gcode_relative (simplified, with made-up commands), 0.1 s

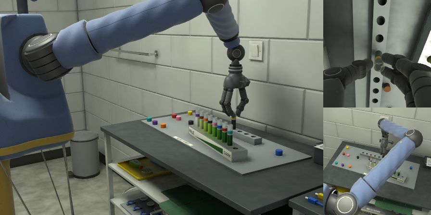R 861 -286 114, -1 0 -100, -100 9 1, 15, tips 0 -19 177, 15 17 178, -15 18 178. Camera -297 -1522 523, 52 83 -22, 84 -54 -3

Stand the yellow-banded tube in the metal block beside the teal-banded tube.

G91 G1 X-0.4 Y0.2 Z-1.0 A-0.1 B-0.2 C0.0 S5.9
M100 (thumb) 0.0 1.7 0.0
M100 (index) 0.0 -2.4 0.0
M100 (middle) 0.0 -1.6 0.0
